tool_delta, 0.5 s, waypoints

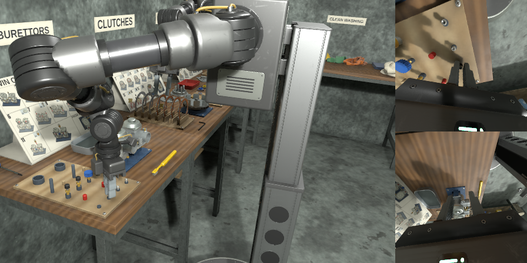R -119 379 1249, -8 94 -33, 97 0 -23, 36. L -217 547 791, 0 100 0, 63 0 -78, 10. Base. Camera 1428, 3 40 92, 100 -6 0

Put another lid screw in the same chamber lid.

L502497481500500500490 B500500500
